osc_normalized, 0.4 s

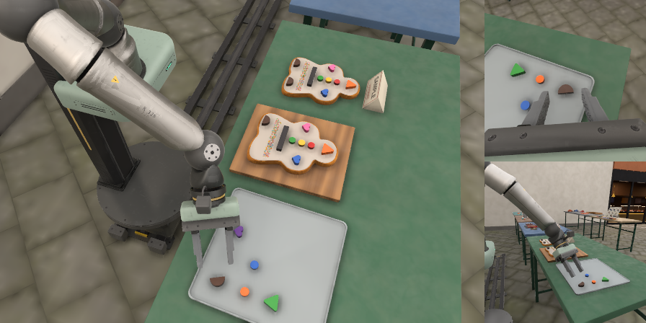R 494 -424 60, 28 -62 -73, -91 -42 0, 50. Camera 624 -662 783, -17 55 -82, 95 31 1

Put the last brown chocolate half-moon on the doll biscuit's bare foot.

[0.009, -0.024, -0.044, 0.000, 0.000, 0.000, 0.09]
